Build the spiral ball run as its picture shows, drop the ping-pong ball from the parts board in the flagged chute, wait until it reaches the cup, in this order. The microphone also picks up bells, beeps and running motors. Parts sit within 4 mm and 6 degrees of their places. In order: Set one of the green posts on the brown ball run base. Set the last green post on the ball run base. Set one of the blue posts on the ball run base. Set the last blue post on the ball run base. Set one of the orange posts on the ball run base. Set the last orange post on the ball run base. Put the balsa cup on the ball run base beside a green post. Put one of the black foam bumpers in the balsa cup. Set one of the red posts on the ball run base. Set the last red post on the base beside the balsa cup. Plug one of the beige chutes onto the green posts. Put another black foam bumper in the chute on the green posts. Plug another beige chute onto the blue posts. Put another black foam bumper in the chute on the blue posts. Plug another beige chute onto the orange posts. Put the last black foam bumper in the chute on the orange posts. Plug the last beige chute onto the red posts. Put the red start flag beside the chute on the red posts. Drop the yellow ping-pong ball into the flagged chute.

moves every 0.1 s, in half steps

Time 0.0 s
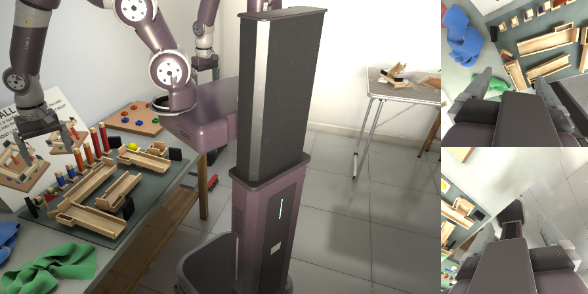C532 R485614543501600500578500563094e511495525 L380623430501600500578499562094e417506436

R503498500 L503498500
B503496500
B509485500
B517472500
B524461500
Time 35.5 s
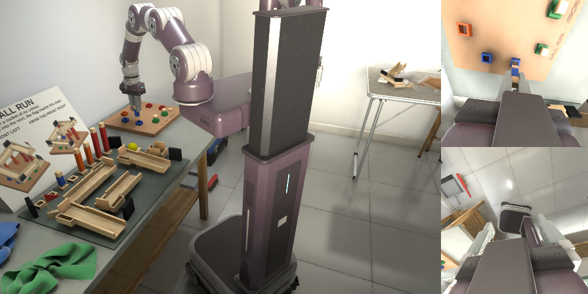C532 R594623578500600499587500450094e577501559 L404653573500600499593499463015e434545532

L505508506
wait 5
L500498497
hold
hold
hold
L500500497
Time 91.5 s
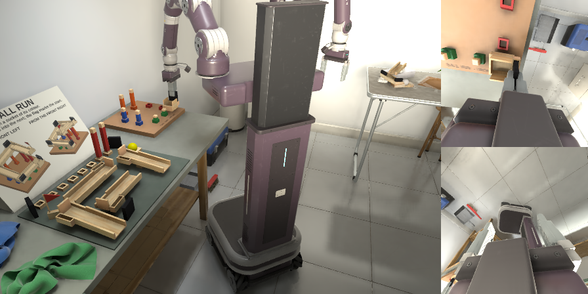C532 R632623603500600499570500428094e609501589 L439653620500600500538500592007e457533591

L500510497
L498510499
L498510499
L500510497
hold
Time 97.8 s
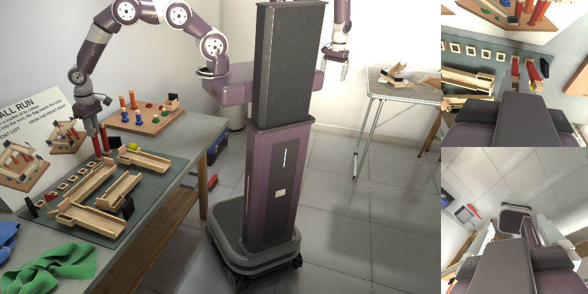C532 R632623602500600500570500428094e609501589 L380646504500600500535500594015e425536517

L502450501
L504420505
L506402512
L505394516
L505390521
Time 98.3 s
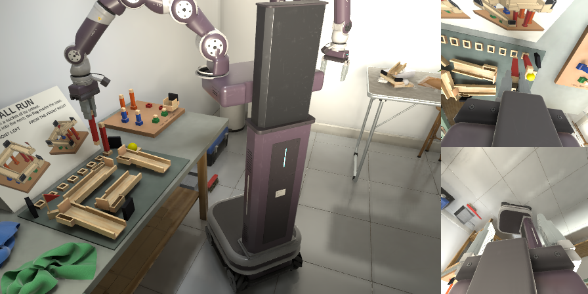C532 R632623602500600500570500428094e609501589 L380625506499600500535501594015e432522519

L507394527
L510400537
L514432562
L518466587
L522498602501502498500
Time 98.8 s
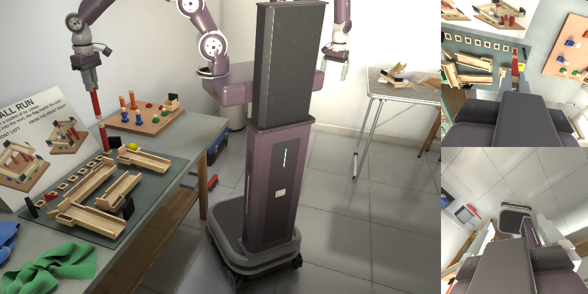C532 R632623602500600500570500428094e609501589 L383605519500600499535501594015e441510528

L521516607
L523526608
L522528605
L522528605
L522528605
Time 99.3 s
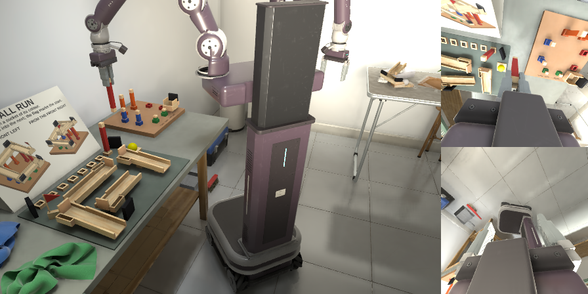C532 R632623603500600500570500428094e609501589 L389611546500600499536501593015e442509540

L523530608502502501500
L521530607
L522528605
L522528605504500501500
L522528605
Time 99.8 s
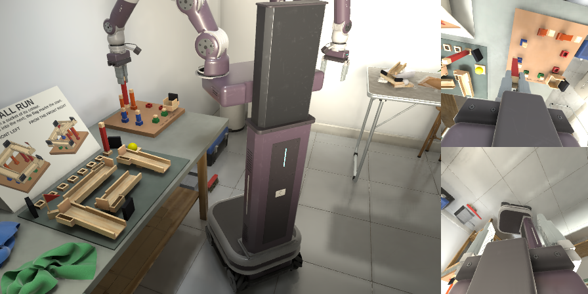C532 R632623603500600499570500428094e609501589 L395619574500600499537501593015e442513555

L524530604
L521530604
L522530605
L522528605
L522528605503502500500
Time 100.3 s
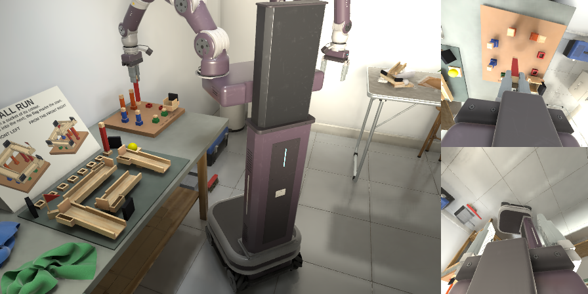C532 R632623603500600499570500428094e609501589 L401627601500600499537501593015e442522571

L522528602
L521528597
L517528579
L513526554
L506514526
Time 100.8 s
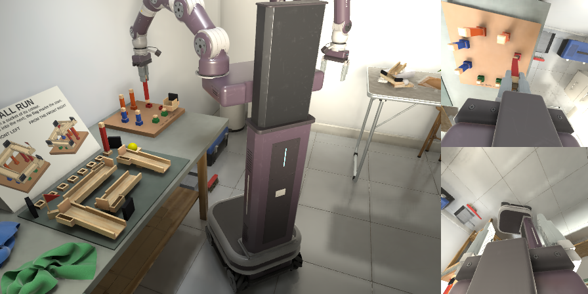C532 R632623603500600499570500428094e609501589 L405634622500600499537500593015e443533584

hold
hold
hold
hold
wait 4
L502500497
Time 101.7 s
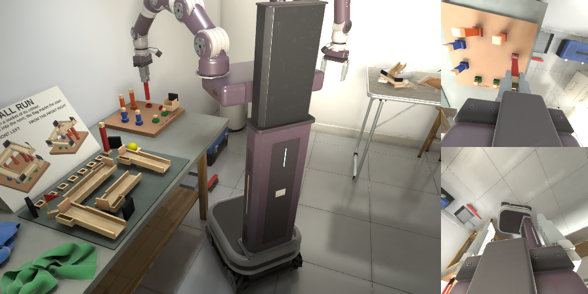C532 R632623603500600499570500428094e609501589 L406635624500600500538500593015e444533584

L502504497
L501506498
L500508500
L500510500
L501510498
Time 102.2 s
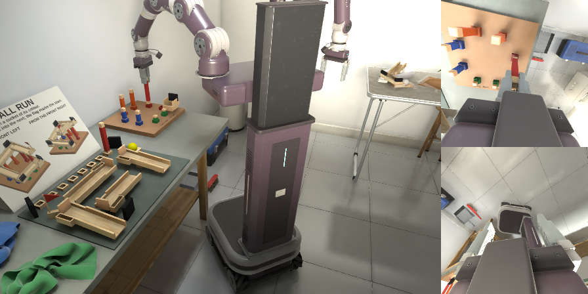C532 R632623603500600499570500428094e609501589 L406637624500600500537500593015e443535585

L500510497
L500510497
L501510498
L501510498
L501510498
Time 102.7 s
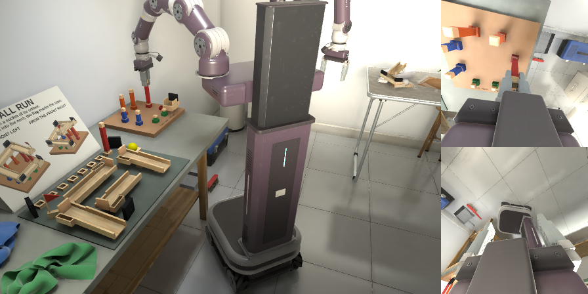C532 R632623603500600499570500428094e609501589 L406640624500600500537500593015e443537585

L501508498
L501504498
hold
L500502497
hold
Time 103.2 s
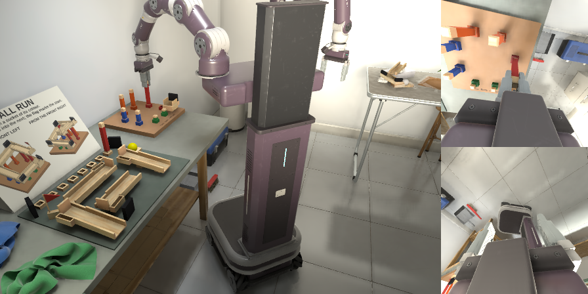C532 R632623603500600499570500428094e609501589 L406641623500600500538500593015e442538586

L500498500
hold
hold
hold
L500498497502500501515
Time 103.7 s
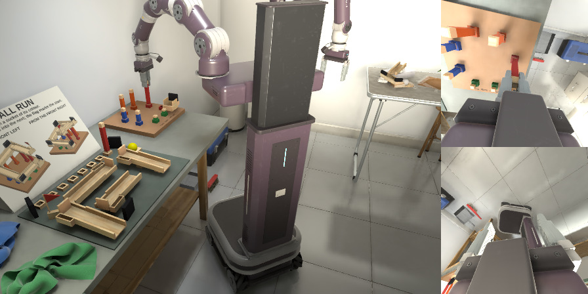C532 R632623603500600499570500428094e609501589 L406641624500600500537500593015e442538586

L500500497
L501502498500500500500
hold
hold
L500482497
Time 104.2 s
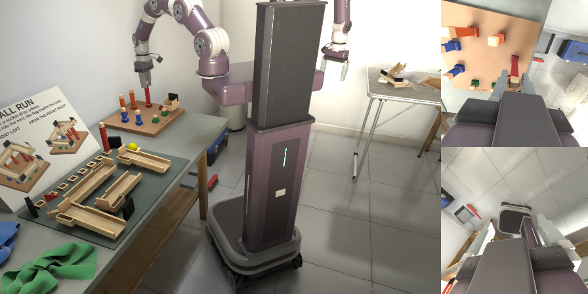C532 R632623603500600499570500428094e609501589 L406642624500600500537500593030e442538586

L500460497
L501440496
L501432491
L496450465
L486480428
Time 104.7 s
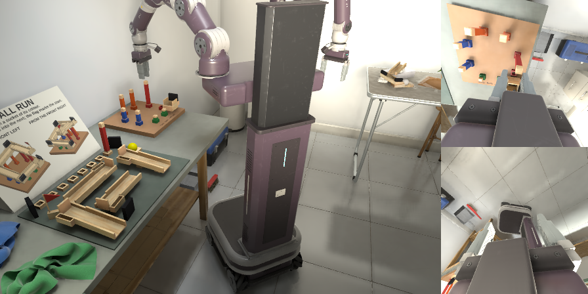C532 R632623603500600499570500428094e609501589 L405629619500600500538500593030e445528582

L481502400
L478508390498500499504
L479508389
L481506390
L481506390
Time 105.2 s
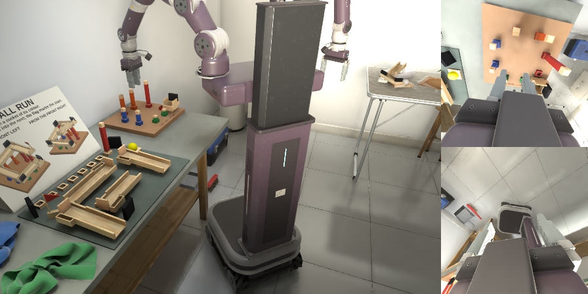C532 R632623603500600499570500428094e609501589 L399630591500600501538499593034e441522567

L481506387
L481506387
L478506388
L479506389
L479506389
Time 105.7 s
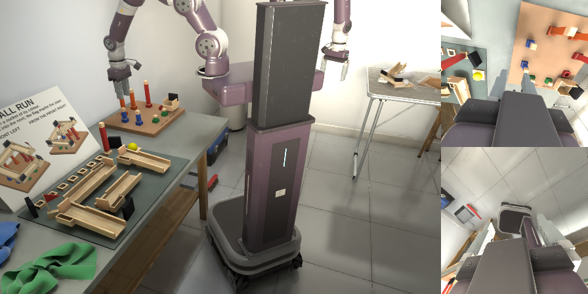C532 R632623603500600499570500428094e609501589 L393632562500600501538499593034e436520552

L479506389497498500500
L479506389
L478506390
L478506388
L479506389
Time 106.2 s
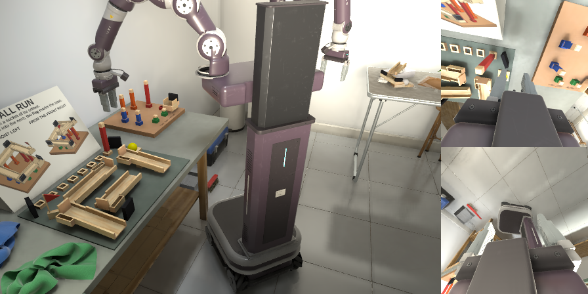C532 R632623603500600500570500428094e609501589 L388634533500600501537499593034e432522535

L480506391
L483506408
L487508429
L493506458
L496502485
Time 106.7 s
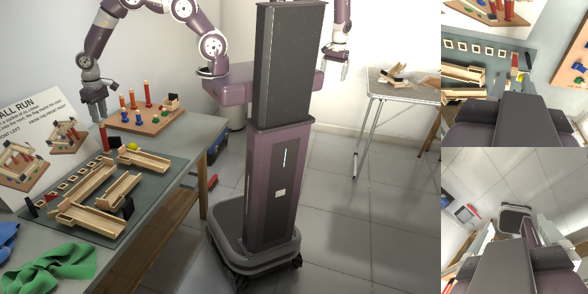C532 R632623602500600500570500428094e609501589 L384636515500600501537499593034e430526523

hold
hold
hold
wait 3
L500498503
hold
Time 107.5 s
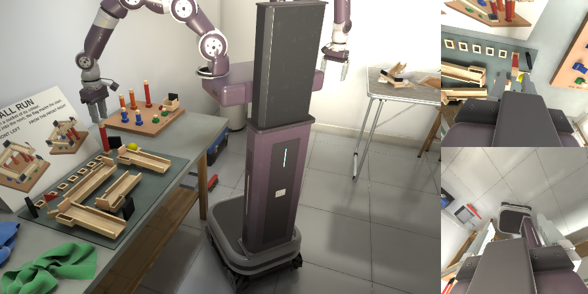C532 R632623603500600500570500428094e609501589 L384636515500600500537500593034e430526523

hold
L500512500
L500524500500498500500
L500532500
L500532500
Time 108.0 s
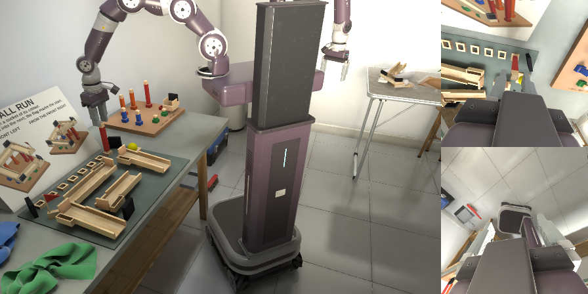C532 R632623603500600500570500428094e609501589 L384640515500600500536500593034e428529523

L502530501
L500524500
L502514501
hold
hold
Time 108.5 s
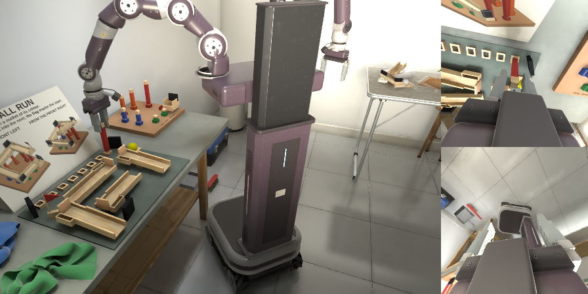C532 R632623603500600500570500428094e609501589 L384646515500600500536500593034e426533523

L500498500500500500466
hold
hold
hold
L502496501
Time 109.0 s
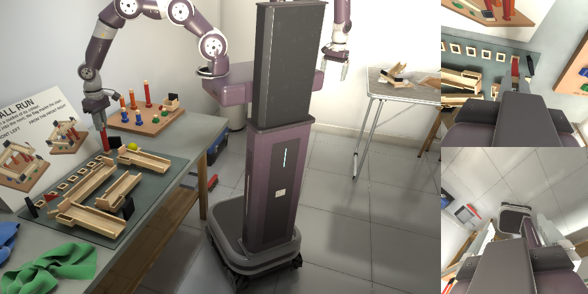C532 R632623603500600500570500428094e609501589 L384646515500600500536500593015e426533523

L502478501
L503454502
L508428516
L515414533
L525426558
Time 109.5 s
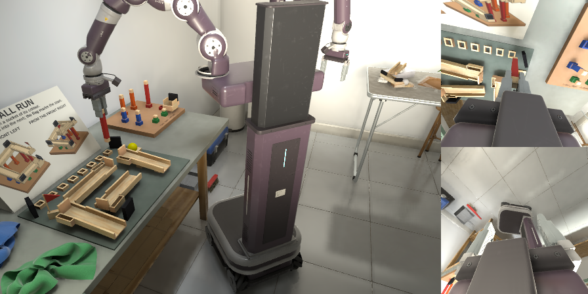C532 R632623602500600500570500428094e609501589 L386630520499600500536501593015e432523526

L531446580
L536466593
L540476598501502498500
L540480598
L539480600
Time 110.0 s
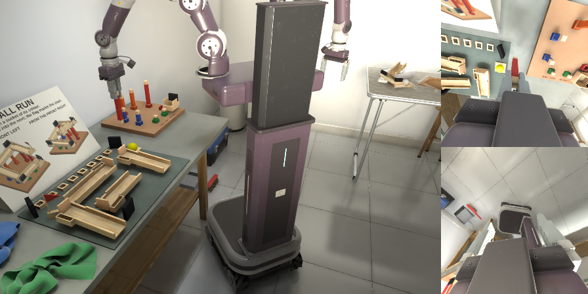C532 R632623603500600500570500428094e609501589 L395622544500600499537501593015e441513538

L539480600
L540480598
L540484598
L539488600
L540494601503502500500
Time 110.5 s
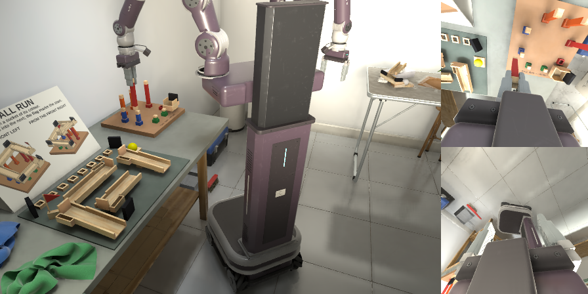C532 R632623603500600500570500428094e609501589 L406618569500600499537501593015e448509551

L540498601
L540504601
L539508600
L540510601
L539510600
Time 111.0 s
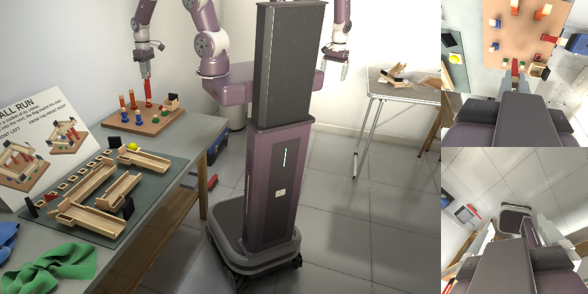C532 R632623603500600499570500428094e609501589 L416620595500600499537501593015e453511565

L540508601
L538514597
L533538581
L524560559
L514564532
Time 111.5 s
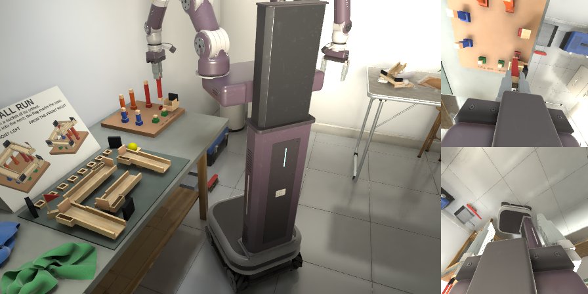C532 R632623603500600499570500428094e609501589 L424630615500600498537501593015e455519579

L503552512
L502530501503502500500
hold
hold
hold
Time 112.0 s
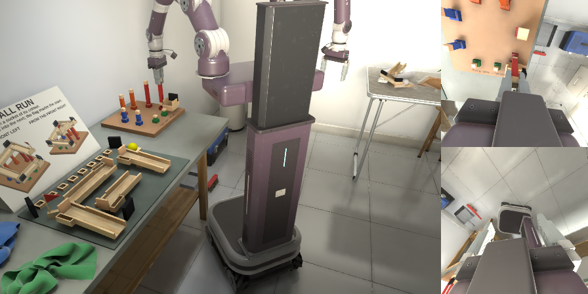C532 R632623603500600499570500428094e609501589 L425635616500600500538500592015e453523582

hold
hold
L500500497
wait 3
L498500499
L496504499
L497506500
L498508499
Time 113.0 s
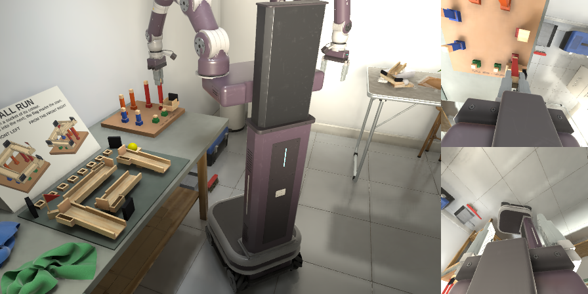C532 R632623603500600499570500428094e609501589 L424636616500600500538500592015e452524582

L501510498
L501510498
L501510498
L500510497
L500512497
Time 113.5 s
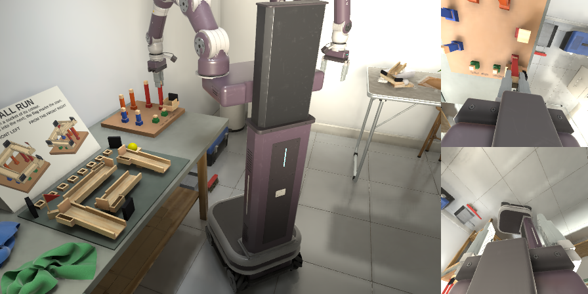C532 R632623603500600499570500428094e609501589 L424639616500600500538500592015e452526583

L498510499
L500510500
L501506498
hold
hold
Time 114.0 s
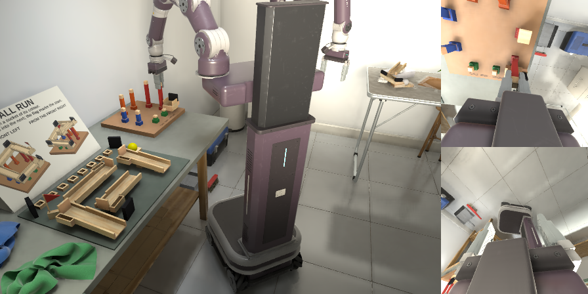C532 R632623603500600499570500428094e609501589 L424641616500600500538500592015e451528583

hold
L500502497500498500515
L501500498
L501488498500500500500
L501470498
L500452497
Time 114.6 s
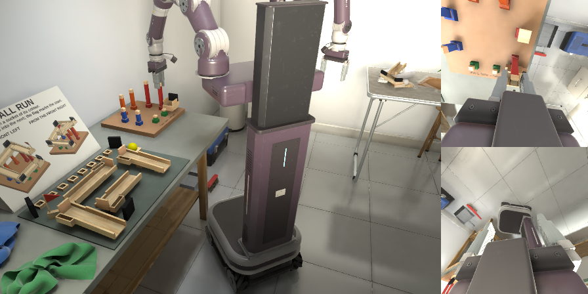C532 R632623603500600499570500428094e609501589 L424639616500600500538500593030e452526583

L500442497
L500448497
L501464498
L500480500
hold
